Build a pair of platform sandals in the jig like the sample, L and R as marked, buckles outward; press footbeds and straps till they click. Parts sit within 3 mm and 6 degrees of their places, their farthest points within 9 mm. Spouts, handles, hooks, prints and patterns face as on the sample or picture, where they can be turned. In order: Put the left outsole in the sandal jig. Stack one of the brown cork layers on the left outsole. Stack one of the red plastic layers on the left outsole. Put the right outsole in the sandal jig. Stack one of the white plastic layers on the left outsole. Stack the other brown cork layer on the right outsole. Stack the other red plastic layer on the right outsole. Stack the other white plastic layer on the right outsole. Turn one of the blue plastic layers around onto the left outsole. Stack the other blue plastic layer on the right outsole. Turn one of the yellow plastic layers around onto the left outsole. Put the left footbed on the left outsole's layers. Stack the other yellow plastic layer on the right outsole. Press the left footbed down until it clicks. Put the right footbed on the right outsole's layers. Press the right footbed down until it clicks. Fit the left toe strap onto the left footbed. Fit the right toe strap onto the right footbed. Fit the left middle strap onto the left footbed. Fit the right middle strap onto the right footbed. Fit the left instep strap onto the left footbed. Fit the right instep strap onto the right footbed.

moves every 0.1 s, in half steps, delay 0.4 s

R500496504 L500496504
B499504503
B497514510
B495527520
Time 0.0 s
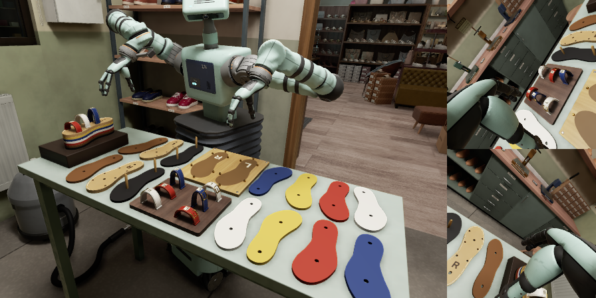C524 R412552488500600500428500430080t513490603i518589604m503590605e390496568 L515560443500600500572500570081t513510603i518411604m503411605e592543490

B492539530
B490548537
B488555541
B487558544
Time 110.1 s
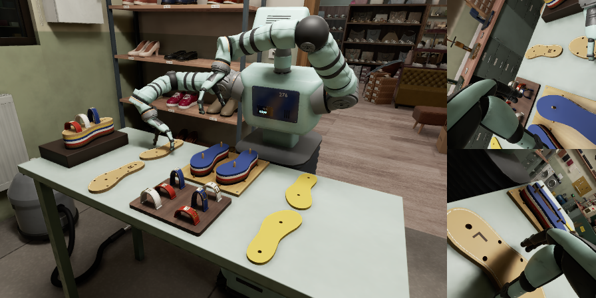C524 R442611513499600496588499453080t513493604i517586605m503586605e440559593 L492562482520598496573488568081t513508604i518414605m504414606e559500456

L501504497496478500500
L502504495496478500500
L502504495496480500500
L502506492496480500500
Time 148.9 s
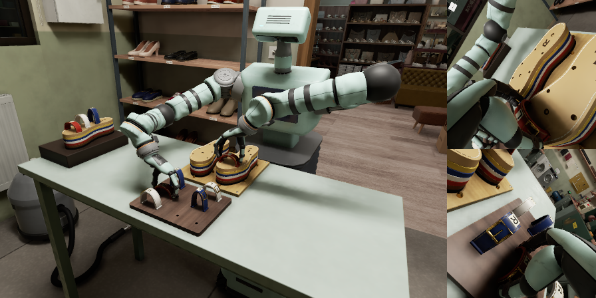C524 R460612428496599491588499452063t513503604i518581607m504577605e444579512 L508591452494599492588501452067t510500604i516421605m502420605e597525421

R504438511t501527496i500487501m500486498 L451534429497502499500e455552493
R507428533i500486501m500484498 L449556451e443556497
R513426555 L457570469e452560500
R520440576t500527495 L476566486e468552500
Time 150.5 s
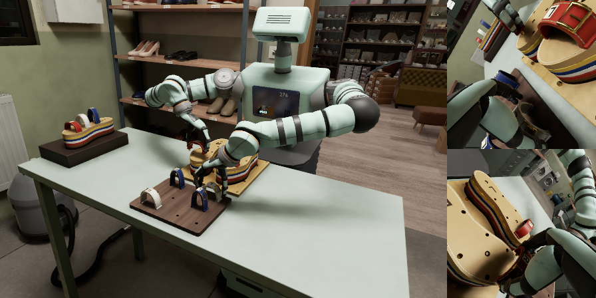C524 R482592467495599491588500452057t513507605i517578607m503577605e431570541 L495608426495599491587500451072t512503604i517418605m503418605e587546419

hold
R501498502502500499500 L503500501
R498500501509504495500 L503506501
R493502499516506491500 L501514502
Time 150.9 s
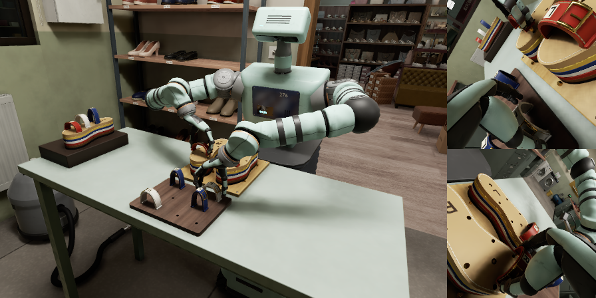C524 R483593468496600492588500452057t513507605i517578607m503577605e431571541 L495608426495599491587500451072t512503604i517418605m503418605e587546419

R495504498512504493500 L501514502
R500506500 L503510501
R502508503
R502510503501500502500
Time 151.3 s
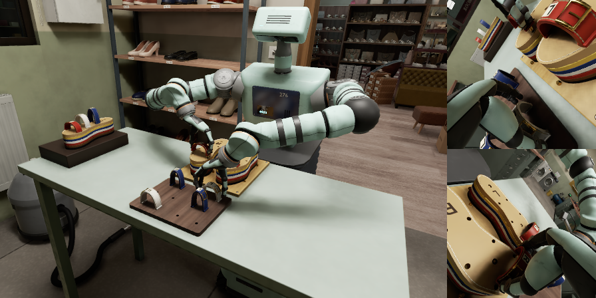C524 R483594468499600496587499450057t513507605i517578607m503577605e431570541 L495610426495599491587500451072t512503604i517418605m503418605e586547419

R501508502
hold
Rt499527495m501485498
hold
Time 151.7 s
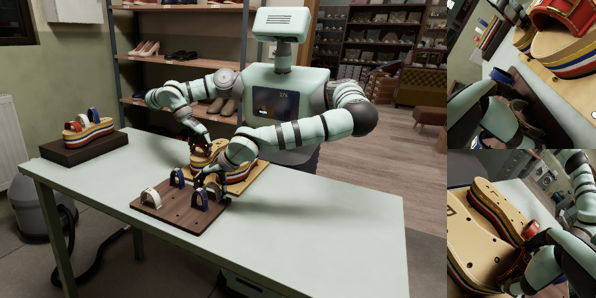C524 R482596468501600500586500449057t513508605i517578607m503577605e431571541 L495612426495599491587500451072t512503604i517418605m503418605e586548419

hold
R501504502
R503508501
R503512501
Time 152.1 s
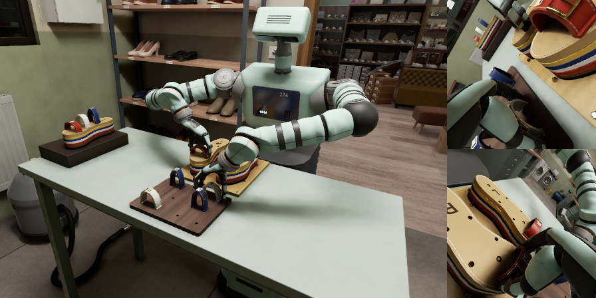C524 R482596468501600500586500449057t512508605i517578607m503577605e431571541 L495612426495599491587500451072t512503604i517418605m503418605e586548419

R501516502
R501518502t502527495
R501520502t503528495m500487499
hold
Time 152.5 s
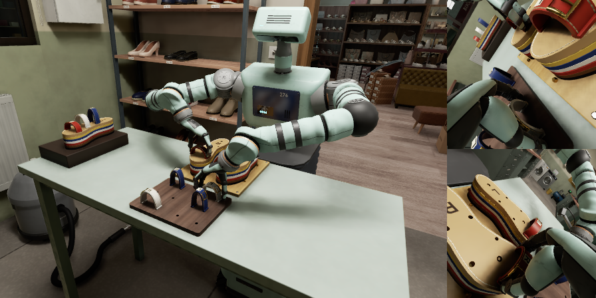C524 R482597468501600500586499449058t511507605i517578607m504577605e431572541 L495612426495599491587500451072t512503604i517418605m503418605e586548419

hold
R501506502t502521498i500490501m500490500 Lt500495500i501503500m500503500
R501494502t501507500i500496500m500496500 L499500498t500493500i501505500m500505500
R501494502t500499500i500501500m501500500 Lt500493500i500505500m500505500
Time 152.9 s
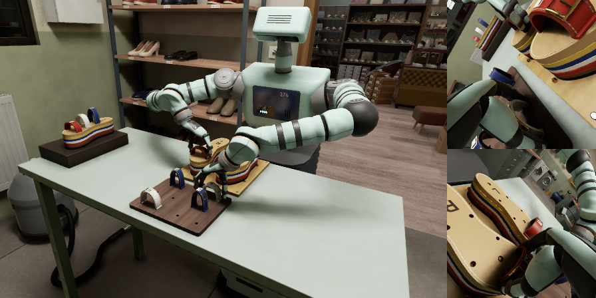C524 R482597468501600499586499449058t511507604i517578607m503577604e432572541 L495612426494599491587500451072t512503604i517418605m503418605e586548419

R501492502t499499500m500501500 Lt500493500i500505500m500505500
R501478502t499499500i500502500m500502500 Lt500493500i500505500m500505500
R499464498t499498500i500502500m499502500 Lt500499500i500505500m500505500
R482460480498500501500t500494499i500503499m500505500 Li500501500m500505500
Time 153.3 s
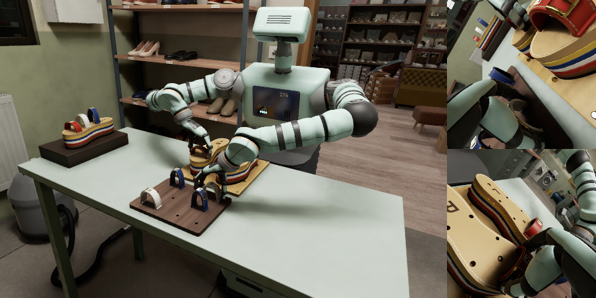C524 R482597468501600500586499449059t512506604i517578607m503577604e431572541 L494612426495599491587500451063t513498604i518422605m503422605e586549419

R462460462t501491500i500505499m500503501 L503494501t500494500i500503500m500501500
R447474443497498502500t501493500i500507498m500501501 L503484501t501481499i500509500m500503500
R439488429495498503500t501497500 L504470503t502471496i500516499m500507499
R441496423495498503500t501500500i500503499 L507448505t502470495i499518499m500510499
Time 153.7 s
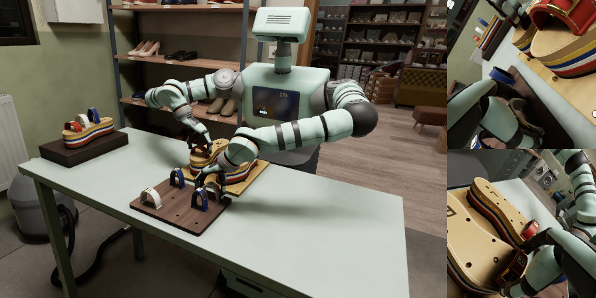C524 R481592467500600500586500449064t511504604i517580607m503580604e431567539 L494612426495599491587500451056t513495604i518426605m503427605e586548419

R446500420495498503500i501500500 L512428509i499520498m500511498e512458500
R453506416494500506500i500498500 L526416522e523444501
R460512412494500506500i500498500 L542412534e538440502
R467518408493498504500i500498499 L557424548t502471494e550442504
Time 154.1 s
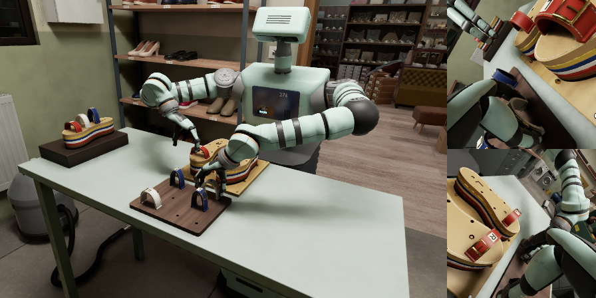C524 R469588453500600498587499450075t512497604i517586605m503582605e433566529 L495608426495599491587500451053t513492604i518427605m503426605e588544419

R472526410493500504500i500501499 L564440565
R480542419494500506500i500502498 L562460582
R484554431 L555478593
R492558457 L542496598
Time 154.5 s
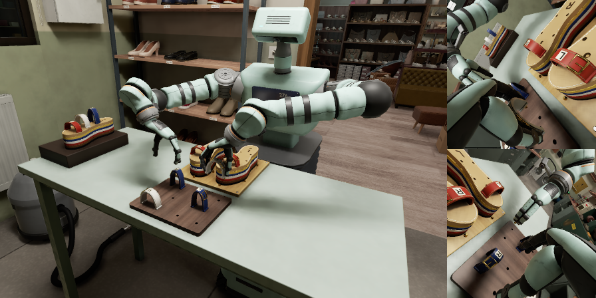C524 R457590431498600494588499452071t512497604i517579607m503582605e440566512 L503588433494599490587500451052t513492605i518427605m503427605e596530419

R498552480497500504500 L529512596e485468513
R499538494 L517532575
R499524503 L509544548
R501512502 L506540522
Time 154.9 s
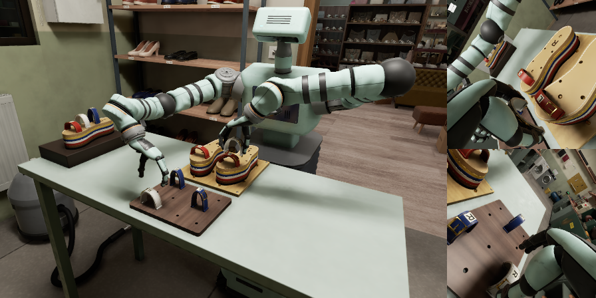C524 R453600417497600492588499452071t512497604i517580606m503582605e451567498 L513583450494599490587501451052t513492605i518427605m503427605e603520422

L504526507
L504512503
L502502503
R503496505
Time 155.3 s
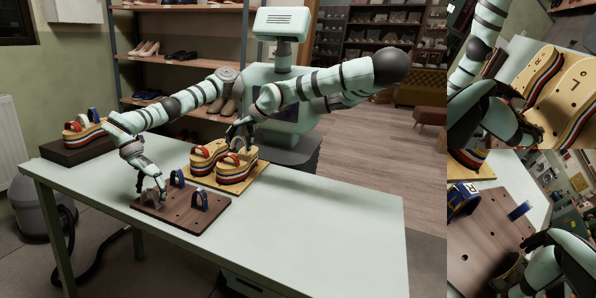C524 R453608415496600491588499452072t512497604i517581605m503582605e453569497 L516590463494599490587500451052t513492605i518427605m503427605e598520423

hold
R502498503
R504506503 L502502499504502500500
R504514503 L501508497507504501500t501471494
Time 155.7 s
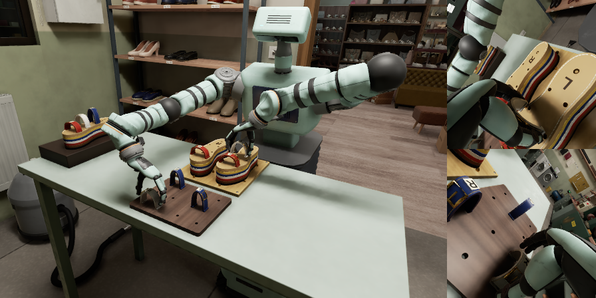C524 R453608415496600491588500452072t512497604i517581605m503582605e452569497 L517593463494599491587500451052t513492605i518427605m503427605e597521422

R502514503 L501510497504502500500
R502508503 L500508500
R502502503 L502508503
L502508503
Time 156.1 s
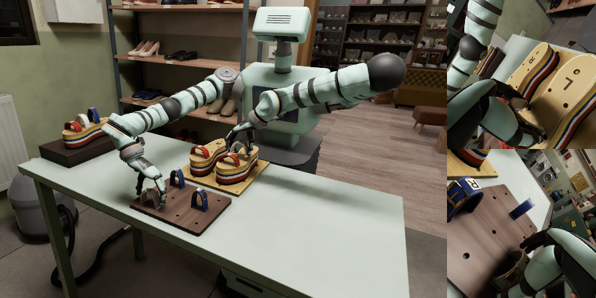C524 R453610415496600491588500452072t512497604i517581605m503582605e453570497 L517594463495600493587501450052t513492605i518427605m503427605e598523421

L501506502
hold
hold
L501504502
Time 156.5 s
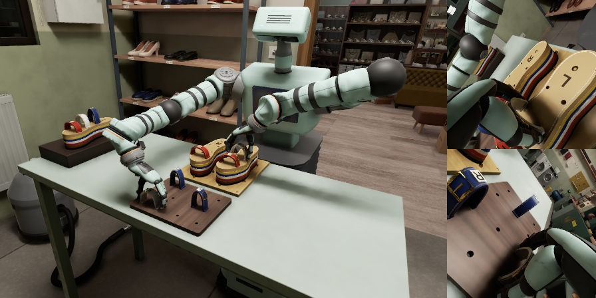C524 R453612415496600491588500452072t512497604i517581605m503582605e453571497 L517596463495600494587502450052t512492605i518427605m503427605e597524421

L501510502
L501514502
L501518502
L500520500
L500524500
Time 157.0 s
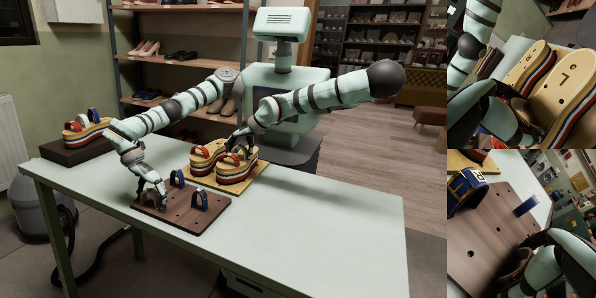C524 R453612415496600491588500452072t512497604i517581605m503582605e453571497 L517597463495600494587502450052t512492605i517428605m503427605e597525421

hold
L502524499
hold
hold
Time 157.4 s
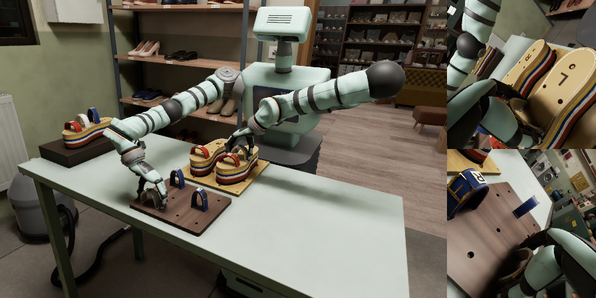C524 R453612415496600491588500452072t512497604i517581605m503582605e453571497 L517598463494600494587502450052t511493604i517428605m503428605e597525421

Rt500506500i500494500m500495500 L502510499t502484499i500509500m500505500
R499498498 L502498499t500499500i500500501m500501500
Rt500505500i500494500m500495500 L500496500t500501500i500499500m500499500
Rt500505500i500494500m500495500 L501494502t499502500i500499500m500499500
Rt500505500i500494500m500495500 L503480501t499502500i500498500m500498500
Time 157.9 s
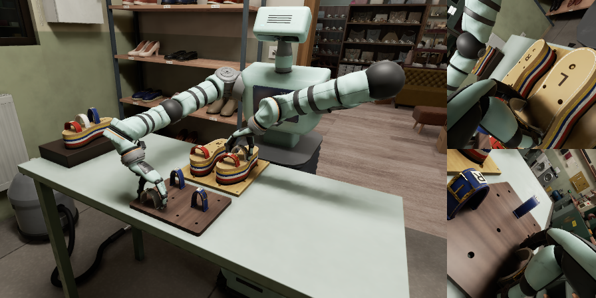C524 R453612415496600491588500452070t513498604i517580605m503581605e453571497 L517597463494600494587502450053t511493604i517428605m503428605e597525421

Rt500505500i500494500m500495500 L502464499t499502500i500498500m500497500
Rt501500500i501500500m500495500 L496452481t500504500i500496500m500496500
R502494503m500498500 L491448459t501503500i500498500m500498500
R502484503t500512500i500493500m500498500 L483462434t501501500
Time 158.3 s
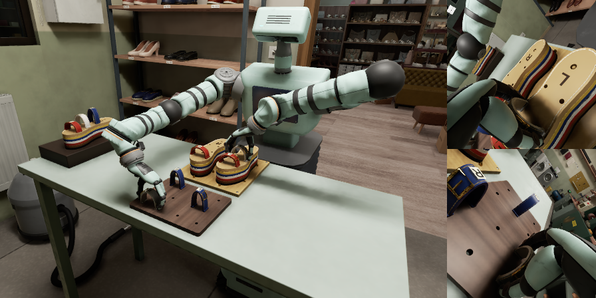C524 R453612414496600491588500452058t513504604i517573605m503575605e453571497 L516597463495600494587502450057t512496604i517426605m503426605e598524421

R503470505t500523498i499486499m500495499 L474482413498500501500
R504448511t501531495i499481497m501491498 L466496407m501500500
R507428521t502529495 L460504408497498499500e476536490
R512418542499500498500t502529495i500480497m500489498 L454508414e462534494
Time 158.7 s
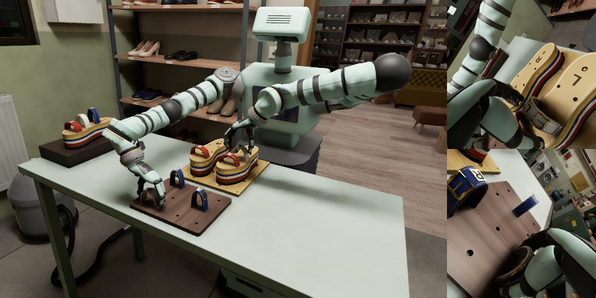C524 R453611415496600491588500452056t513503604i518572605m503572605e453570497 L515587456495600494587502450064t512499604i517423606m503423605e602522421

R518420565 L446514420e451542495
R525432585 L440522426497498502500e442550498
R529446596502502499500 L438534431e431552504
R536462601 L443548440
